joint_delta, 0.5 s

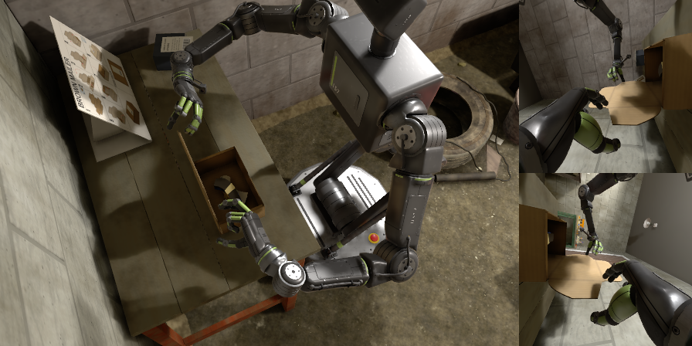R joints 40 56 -43 91 153 -50 -146, 536 -170 998, 73 62 -30, -49 77 42, 70, tips 15 4 125, 23 89 126, 6 90 126, -10 40 66, -22 39 59. L joints 29 39 -16 91 125 -61 -128, 537 160 995, 72 -62 -30, 49 77 -42, 70, tips 15 -4 124, 23 -89 125, 6 -89 125, -10 -40 67, -22 -39 59. Torso joints 394. Base. Camera 605 584 1995, -19 -45 -87, -91 42 -2

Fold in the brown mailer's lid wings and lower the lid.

R499478505512461523529500t500500500i500500500m500500500r500500500l500500499 L504492482519476531518501t500500500m500500500r500500500l500500500 B500500500
